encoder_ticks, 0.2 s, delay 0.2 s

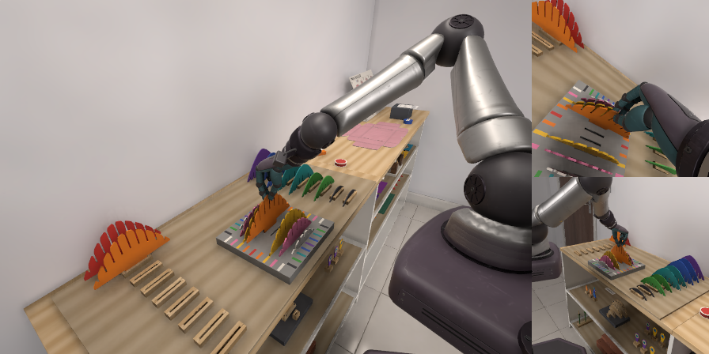R joints 45 56 80 124 -112 48 83, 496 142 143, 7 3 -100, 97 25 8, 0, tips 15 41 124, 24 54 125, 6 54 125, -10 43 56, -22 42 51. Torso joints 663. Base. Camera 14 503 524, 71 -52 -48, -61 -79 -5
2555,2686,2953,3455,777,2592,2995,0,15,41,124,24,54,125,6,54,125,-10,43,56,-22,42,51,663,0,0,2048

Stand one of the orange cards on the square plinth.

2544,2702,2932,3458,743,2595,3017,0,17,59,118,22,46,122,5,45,121,-10,43,56,-21,41,51,662,0,0,2048
